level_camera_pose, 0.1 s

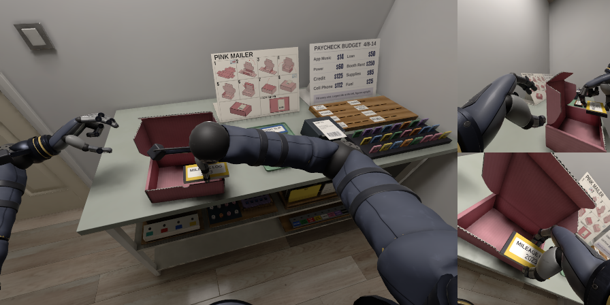R -67 417 352, 0 100 0, -17 0 98, 53, tips 15 13 124, 24 81 125, 7 81 125, -10 43 56, -22 41 51. L -348 352 420, 88 45 14, -24 69 -68, 59, tips 15 -10 125, 24 -84 126, 6 -84 125, -10 -40 66, -22 -39 60. Base. Head -12 45. Camera 1329, 0 70 71, 100 0 0
R483604338500600500483500598053t500500500i500500500m500500500r500500500l500500500 L413588355588545514476569432059t500500500i500500500m500500500r500500500l500500500 B500500500 E500500

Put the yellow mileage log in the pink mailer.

R472605341500600500483500598038t501521497i499490499m500490498l501499501 L413587358592536514484568429059
